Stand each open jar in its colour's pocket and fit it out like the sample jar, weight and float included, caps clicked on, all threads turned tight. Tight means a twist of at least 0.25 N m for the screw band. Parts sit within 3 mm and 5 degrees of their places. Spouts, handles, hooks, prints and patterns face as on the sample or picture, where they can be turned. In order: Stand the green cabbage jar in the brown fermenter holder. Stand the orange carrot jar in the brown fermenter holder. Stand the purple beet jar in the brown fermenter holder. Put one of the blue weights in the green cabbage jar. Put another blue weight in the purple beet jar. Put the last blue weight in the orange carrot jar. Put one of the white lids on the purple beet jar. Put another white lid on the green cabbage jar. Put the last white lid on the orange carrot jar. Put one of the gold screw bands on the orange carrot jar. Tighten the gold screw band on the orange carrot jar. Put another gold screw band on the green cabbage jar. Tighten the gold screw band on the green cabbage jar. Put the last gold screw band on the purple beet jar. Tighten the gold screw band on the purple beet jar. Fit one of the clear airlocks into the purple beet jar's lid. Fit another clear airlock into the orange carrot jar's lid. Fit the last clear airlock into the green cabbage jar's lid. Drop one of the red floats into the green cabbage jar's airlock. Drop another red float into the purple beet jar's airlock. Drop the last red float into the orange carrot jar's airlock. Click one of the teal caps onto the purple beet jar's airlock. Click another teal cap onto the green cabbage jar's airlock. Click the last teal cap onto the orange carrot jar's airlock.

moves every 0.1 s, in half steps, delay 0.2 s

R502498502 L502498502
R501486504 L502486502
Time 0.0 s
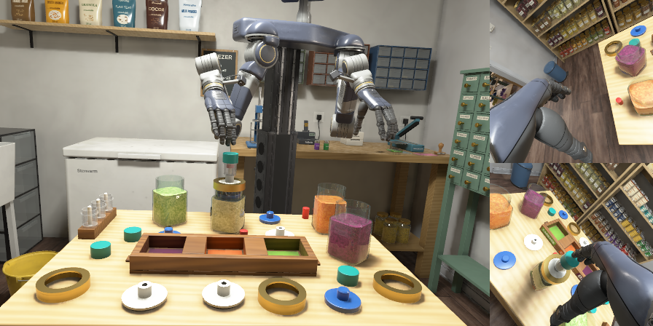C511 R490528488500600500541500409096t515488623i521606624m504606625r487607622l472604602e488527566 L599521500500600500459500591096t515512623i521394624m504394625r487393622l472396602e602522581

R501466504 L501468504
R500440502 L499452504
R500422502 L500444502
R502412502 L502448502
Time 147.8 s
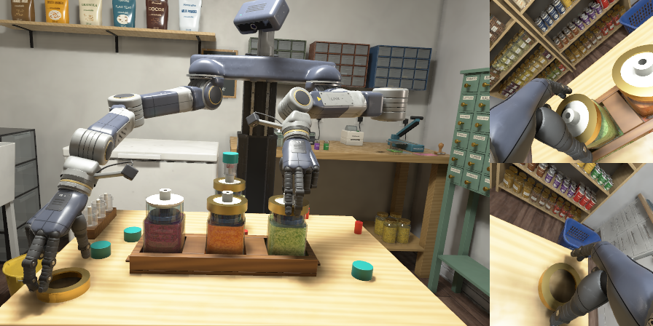C511 R425579389500600500480500402096t515488623i524606624m506607625r490540566l479539559e419512492 L531553425500600500481500598096t515512623i524394624m506394625r490459565l478460559e599498482

L502498502500408500500e406504480
L501500504500406500500
L501500504500406500500
L501502504502412500500
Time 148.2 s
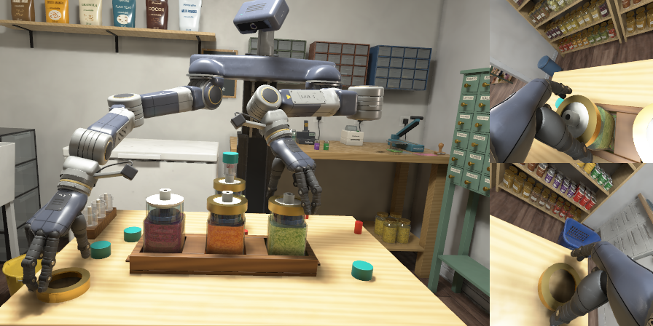C511 R425579389500600500480500402096t515488623i524606624m506607625r490540566l479539559e419512492 L531553425500600500417500555096t515512623i524394624m506394625r490460566l479460559e580498478

L501500504502426498500e416502505
L501500504500444498500
L504498503498470500500
hold
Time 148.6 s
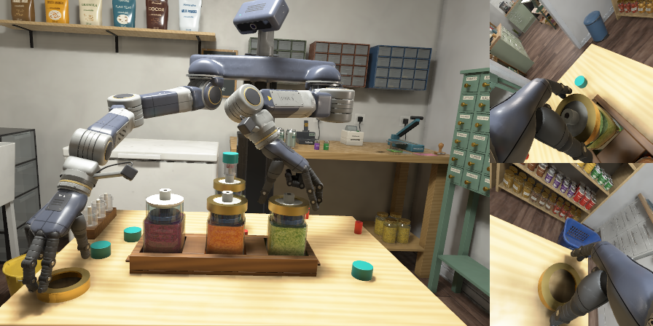C511 R425579389500600500480500402096t515488623i524606624m506607625r490540566l479539559e419512492 L531553425501600500401501511096t515512623i524394624m506394625r490460566l479460559e562500478

hold
hold
hold
hold
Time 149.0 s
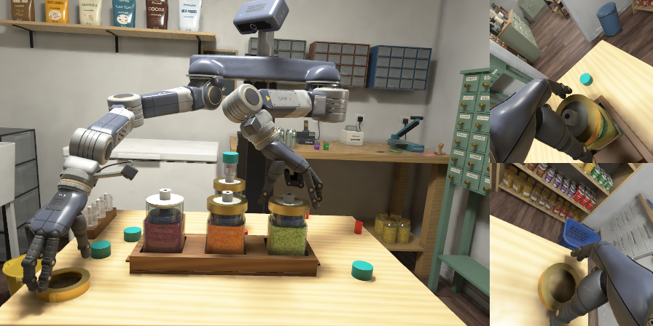C511 R425579389500600500480500402096t515488623i524606624m506607625r490540566l479539559e419512492 L531553425501600500400501507096t515512623i524394624m506394625r490460566l479460559e562500478

L500498502
L500498500
hold
hold
Lt500499500i500501500m500501500
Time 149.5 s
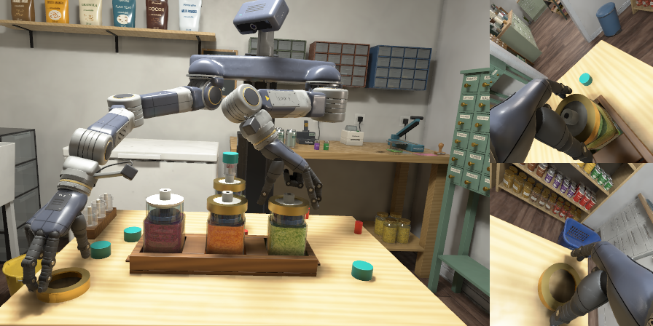C511 R425579389500600500480500402096t515488623i524606624m506607625r490540566l479539559e419512492 L531553425501600500400501507096t515512623i524394624m506394625r490460566l479460559e561500479

L505498507500506500500t500495501i500505501m500505500
L507500509500510500500t500494502i500506501
L505500507500508500500t500492502i500507501m500505500
Li500505500m501505500
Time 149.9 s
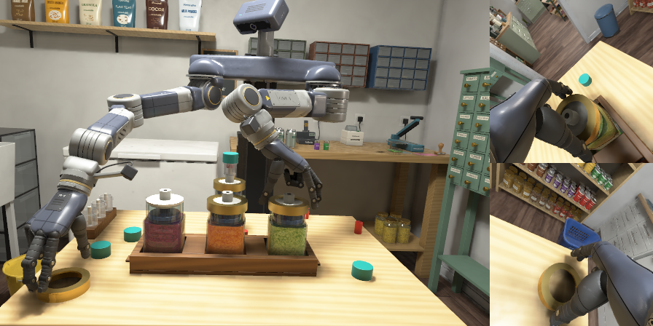C511 R425579389500600500480500402096t515488623i524606624m506607625r490540566l479539559e419512492 L531553425501600500401501512093t515508624i524400625m506399625r490460566l479460559e563500478

Lt500501500i500504500m501505500
Li500501500m500505500
Li500499500m500505500
L503498505500504502500i500501500m499500500
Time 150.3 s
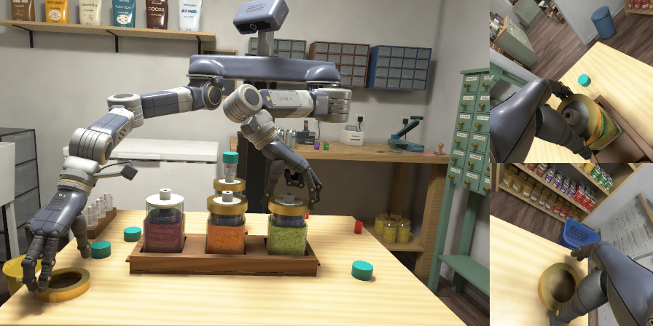C511 R425579389500600500480500402096t515488623i524606624m506607625r490540566l479539559e419512492 L531553425501600500401501512089t515508624i524404625m507404625r490460566l479460559e564500478

L501498504500520502500t500474503i499513501m500512499r500500499l500500499
L502500502500540500500t502446499i498527500m500525497r500500497l500500497
L502500502500566500500t504428487i498537497m500535493
L502500502500590500500r500500497l501499498e587486501
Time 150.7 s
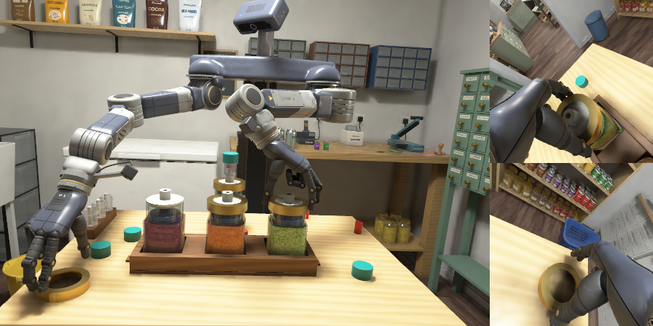C511 R425579389500600500480500402096t515488623i524606624m506607625r490540566l479539559e419512492 L531553425500600500404500528083t516503625i524406626m506406625r490460565l478460558e569500478

L504500503500600500500t504431485i497538496m499536492r500500497l501499498
L504500503500600500500t504432485l501499498e597490515
L504500503500598500500r500500497l500500498
L504500503500596500500e591498526
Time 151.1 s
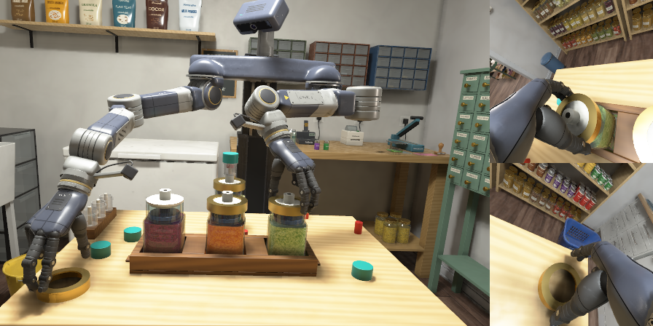C511 R425579389500600500480500402096t515488623i524606624m506607625r490540566l479539559e419512492 L531553425501600500446500584081t516502626i524406626m505406625r490460561l479459555e589498479

L504500503500584502500r500499497l500500498
L504500503500570502500
L502500502502562500500e543510521
L502500502502556500500i497539496r500499498l500499498
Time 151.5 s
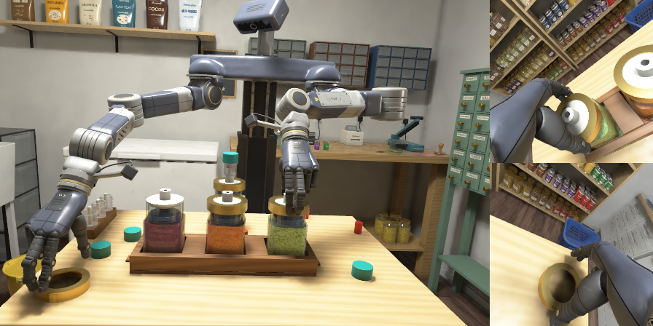C511 R425579389500600500480500402096t515488623i524606624m506607625r490540566l479539559e419512492 L531554425501600499514501599081t516501626i524405625m505405625r490459558l479459552e606498485

L502500502500554502500
L504500503502554502500e522514514
L504500503502556500500t502433485r499498499
L502500502500556500500
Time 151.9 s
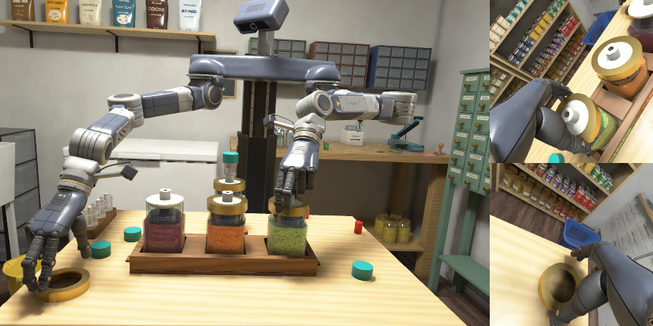C511 R425579389500600500480500402096t515488623i524606624m506607625r490540566l479539559e419512492 L531554425500600499549501587081t516501626i524405625m504405625r490458556l478458551e613500489

L501500504502556500500
L503500507502554500500
L501498504500492500500t491435485i501541496m503536492
Lt487435485i502542496m504535492
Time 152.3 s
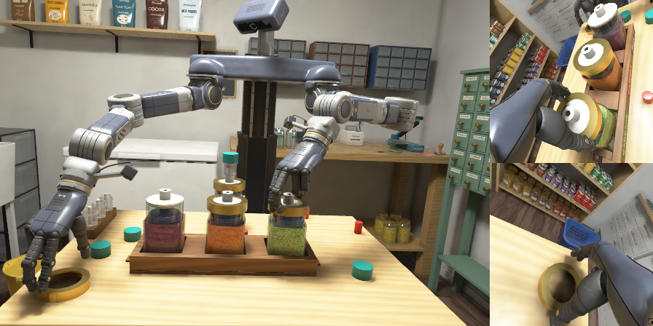C511 R425579389500600500480500402096t515488623i524606624m506607625r490540566l479539559e419512492 L532554424500600499577501563079t526500626i520404625m502407625r490457556l478458551e614506490

L499498508500490500500
hold
hold
L502498502500500500500
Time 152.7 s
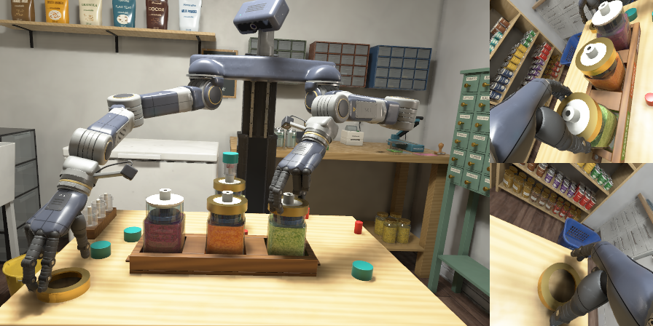C511 R425579389500600500480500402096t515488623i524606624m506607625r490540566l479539559e419512492 L531554425501600498569501572080t517500626i523404625m504406625r490457556l478458551e614504490

Lt495435485i498541496
hold
hold
L502498502500500500500
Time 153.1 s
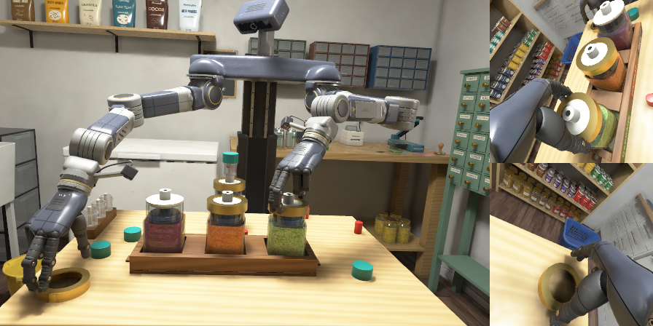C511 R425579389500600500480500402096t515488623i524606624m506607625r490540566l479539559e419512492 L531554425500600497568502573080t516500626i524405625m505406626r490457556l478458551e614504490

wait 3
Lt499438487i498538496m501535492
Lt497469500i499519501m501517499
Lt499500500i500499500m499500500
Lt500501500i500498500m499498500
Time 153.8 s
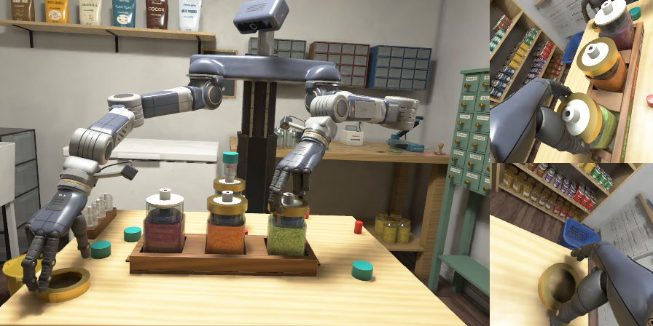C511 R425579389500600500480500402096t515488623i524606624m506607625r490540566l479539559e419512492 L531554424500600497567502574082t515502625i524405625m506406626r490457556l478458551e614504490

Lt499502500i500497500m500497500
Lt500502500i500497500m500497500
Lt500505499i500492499m501490500r500502502l500501502
Lt501505499r500501504l500501503
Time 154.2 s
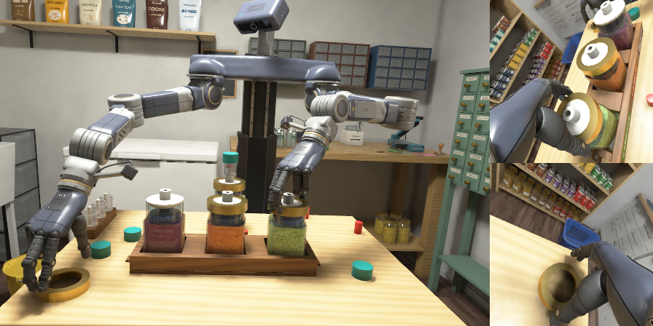C511 R425579389500600500480500402096t515488623i524606624m506607625r490540566l479539559e419512492 L532554425501600497568502573090t514505625i524400625m505401626r490457556l478458551e614504490

Lt500505498m501494499r500502507l501502506
Ll500501504
Lt500502499r500500504l500500502
Lr500500502l500500502
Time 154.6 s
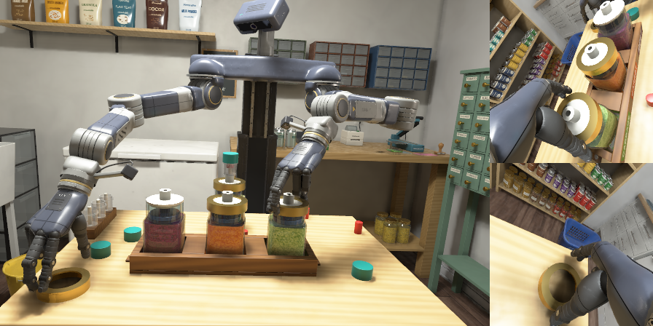C511 R425579389500600500480500402096t515488623i524606624m506607625r490540566l479539559e419512492 L531554424501600497568501573096t515511623i524394624m506393625r490459562l478460556e614504490

Lr500500502
Lr500500502
Lr500500502l501500501
Lt500496501i500501500m500502500r500501501l501501502
L499498504500502500500t500492501i500505501m500506500
L497498506502504500500t500493501i500506501
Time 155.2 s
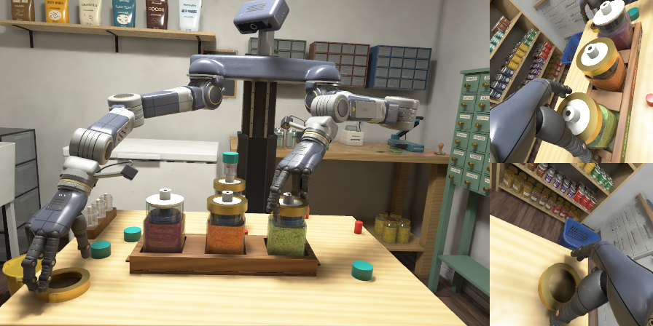C511 R425579389500600500480500402096t515488623i524606624m506607625r490540566l479539559e419512492 L531554424501600497568501573096t515511623i524395624m506394625r490459566l478461559e614504490

L497498506t500495501m500506501
Lt500501501i500496499m500506500
Lm500505500
L499498504m500505500
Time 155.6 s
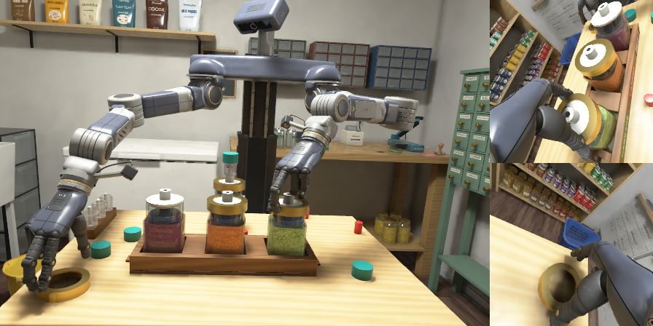C511 R425579389500600500480500402096t515488623i524606624m506607625r490540566l479539559e419512492 L531554425501600498570501572091t514507623i523400626m506402625r490460566l479461560e613504489

Lt501495501i500501500m500503500
Lt501483503i500508502m500508500r500499498l501499498
Lt501472503i499513503m500514500r500500497l501500497
Lt501472502i499512502m500515499r500500497l501500497
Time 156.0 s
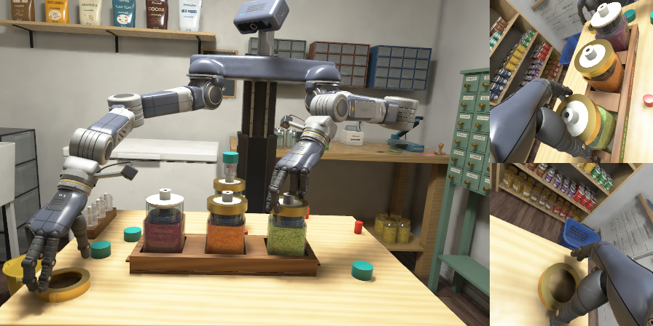C511 R425579389500600500480500402096t515488623i524606624m506607625r490540566l479539559e419512492 L531554425501600499570501572085t515503625i523402626m506404625r490460565l479461559e613504489

L500496502t501473501i499511502m500517499r500500497l501500497
L500492502r500500497
L500490502500498500500r500500497l500500498
L500490502500494502500r500500497l500500498
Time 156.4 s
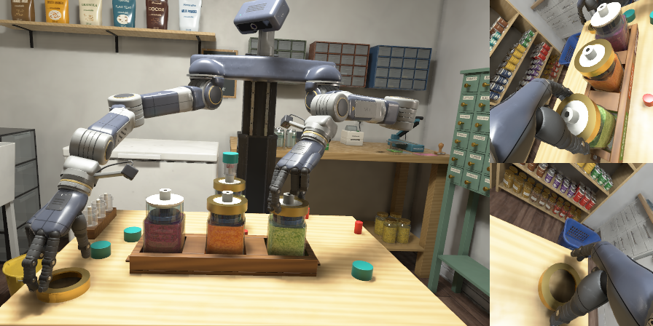C511 R425579389500600500480500402096t515488623i524606624m506607625r490540566l479539559e419512492 L531553425501600499570500572083t515501626i523402627m505404625r490460562l479461555e613504489

L500492502498494502500
L502496502498496500500r500499497l500499498
L502498502
L502502502
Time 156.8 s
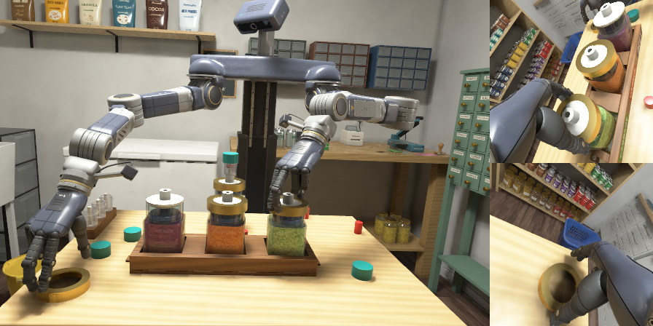C511 R425579389500600500480500402096t515488623i524606624m506607625r490540566l479539559e419512492 L531553425500600499567501574083t515501626i523403627m505404625r490460558l479461553e613503489

L501504504r500499499l500499499
hold
hold
R499514504t500509501i500495501m501495500 Lt500482501i500508501m501512499
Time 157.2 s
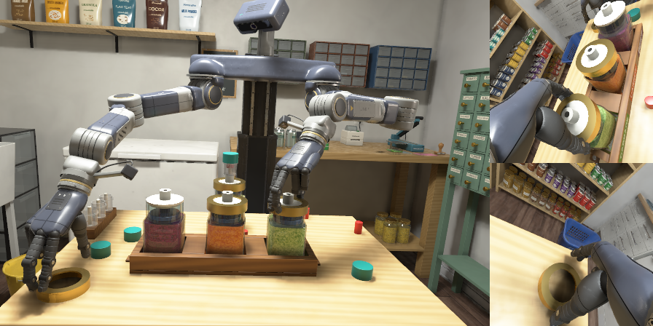C511 R425579389500600500480500402096t515488623i524606624m506607625r490540566l479539559e419512492 L531554425500600498567501574083t515501626i523403627m505404625r490459557l478459551e613504489

R495530505 L502500502t500495501i500502501m500504500
R497530506t500508501i500493501m500495500 L502498502t500501500i500499500m500499500
R499524504t500506500i500494500m500495500 Lt500502500i500498500m500498500
Rt500501500i500495500m500495500 L502496502t500502499i500498499m500497500
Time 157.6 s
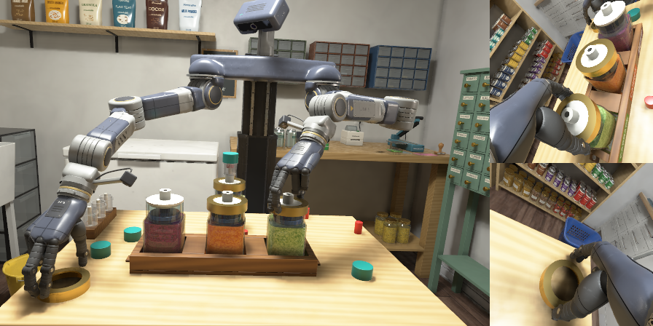C511 R424584390500600500480501402089t515497624i524600625m507602625r490540566l479539559e420515492 L531553425501600498567501574086t515503625i523401627m505403625r490459557l478459551e613504489

R501502504i500501500m500495500 L502490502t500503499m500495500r500500501l500500501
Rt500503500i500499500m500499500 L502476502t500505499i500496499m500492500r500501502
Rt500516501i499492501m500495500r500501499 L505458507500498500500t500506499i500493498m501494500r500501506l501502505e504474501
Rt501529500i499486501m500489500r500500497l500500498 L521442519500486500500t500504499i500492498r500501504l500501503
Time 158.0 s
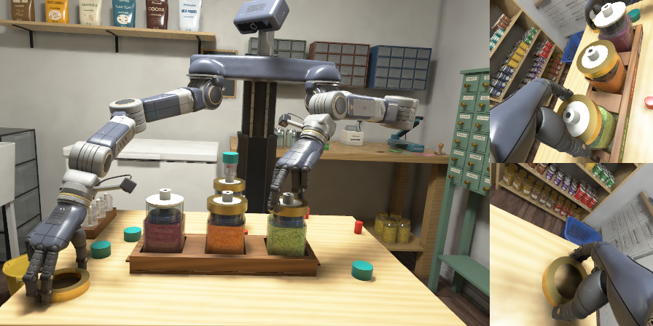C511 R424586390500600500480500402086t515497624i524598625m506598625r490540566l479539559e420516492 L531551425501600499567501574093t515507624i523401627m505397625r490459558l478459552e613503489

Rt502537498i499482502m500483500 L539436534500474500500i500496499r500500503
Rr500500497l501500497 L561460550500470502500t500502500r500500502l500500502
Ri498481501m500482499r500500497 L574494562502470502500e561486552
Rt502535497r500500497l501501498 L579518565502468500500r500500502e560492558
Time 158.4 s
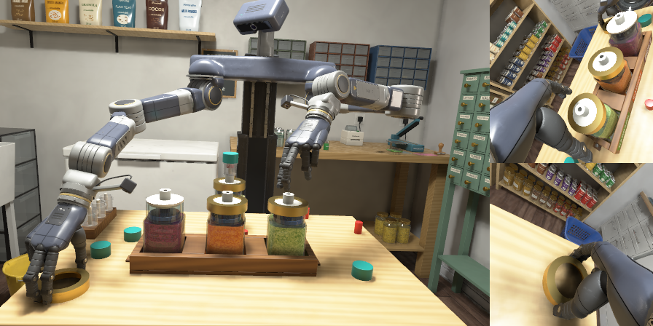C511 R424586390500600500480500402081t515501625i525597626m506597625r490540563l479539557e420516492 L538540432500600498554501584096t515512623i523395624m506394625r490460562l478460556e621495495

Rr500500497l500500498 L577528564502468500500r500500502l500500502e557504561
L573536564502470500500r500500502e551512562
Rm500483499r500501497l500500498 L572540561502470500500e543516561
L570544561502468500500l501500501e541520563
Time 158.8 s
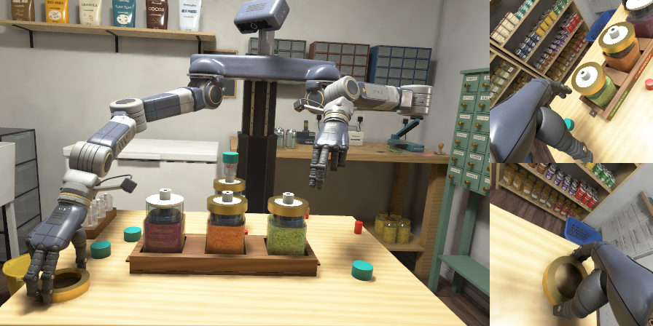C511 R424586390500600500480500402081t515500625i524596625m506597625r490540560l479539554e421516492 L555546446500600499533501594096t515512623i523394624m506394625r490460565l478461558e634495509

Re505502497 L570544559500468500500e536522566
Rr499501499l500501499 L570548559500470500500e530528569
L568550559502470500500e526528571
L566554557502470500500
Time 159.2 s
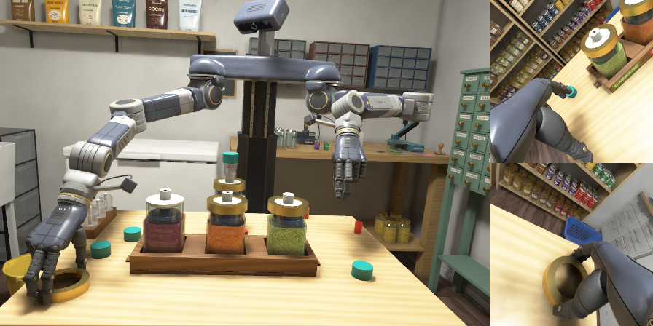C511 R424586390500600500480500402081t515500625i524596625m506597625r490541557l479540552e420516492 L571556458499600499509501600096t515512623i523394624m506394625r490460566l479461559e643500525

Rr500501499l500501499 L565554554502470500500
L555550549502470498500
L545544539500472498500
L532536527500476500500
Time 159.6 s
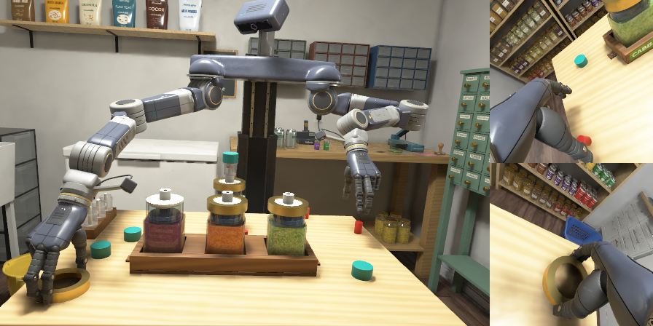C511 R424585390500600500480500402081t515500625i524596625m506597625r490542556l478542551e421516492 L586569471499600500483500599096t515512623i523394624m506394625r490460566l479461559e647508541

L521528519502480500500
L510514512502488500500e496508499
hold
hold
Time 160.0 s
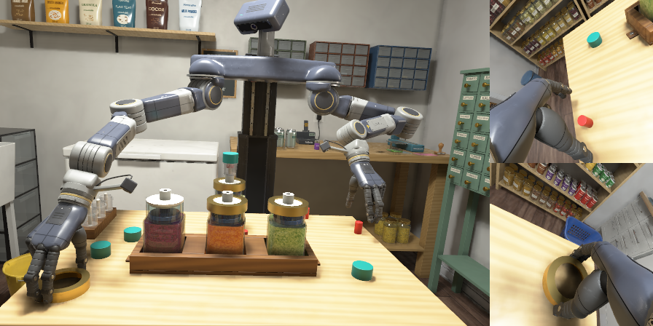C511 R424586390500600500480500402081t515500625i524596625m506597625r490542556l478542551e421516492 L590574474498600500471499596096t515512623i523394624m506394625r490460566l479461559e646513547

L500500502
R500496502 Lt500496501i500507501m500504500
R500486502 Lt500488501i500515501m500512500
R502474502500498500500 Li500514501m500512500
R502458502500486500500 Lt500487500i500511500m500512500
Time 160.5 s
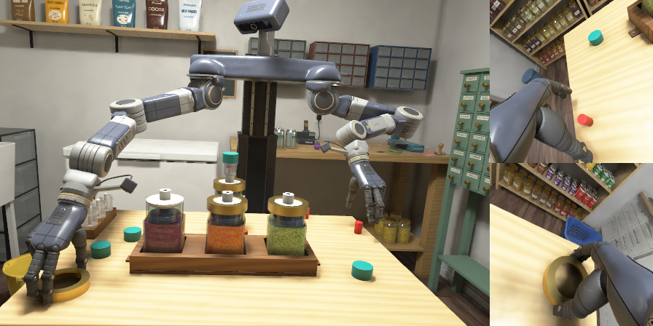C511 R424585390500600500480500402081t515500625i524596625m506597625r490542556l478542551e420515492 L590574474499600500471499596096t515510624i523399625m506397625r490460566l479461559e646513547

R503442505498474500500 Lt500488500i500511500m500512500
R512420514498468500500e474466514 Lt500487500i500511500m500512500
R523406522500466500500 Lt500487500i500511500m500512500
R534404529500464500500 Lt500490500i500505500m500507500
